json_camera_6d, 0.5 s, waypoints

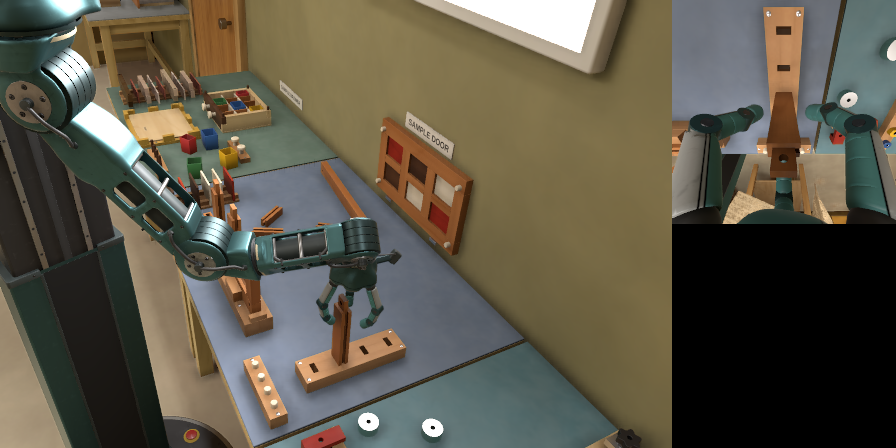R 25 180 1107, -8 83 55, -6 55 -83, 58, tips 0 -37 152, 33 19 152, -32 19 152. Base. Camera 939, 4 -82 -57
{"arm": {"position": [0.025, 0.180, 1.107], "rotation": [0.995, 0.102, -0.005, -0.061, 0.548, -0.834], "gripper": 0.058, "thumb": [0.000, -0.037, 0.152], "index": [0.033, 0.019, 0.152], "middle": [-0.032, 0.019, 0.152]}, "base": [0.000, 0.000, 0.000]}

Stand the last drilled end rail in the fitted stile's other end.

{"arm": {"position": [0.022, 0.216, 1.132], "rotation": [0.995, 0.103, -0.004, -0.060, 0.548, -0.835], "gripper": 0.057, "thumb": [0.000, -0.037, 0.152], "index": [0.032, 0.019, 0.152], "middle": [-0.032, 0.019, 0.152]}, "base": [0.000, 0.000, 0.000]}
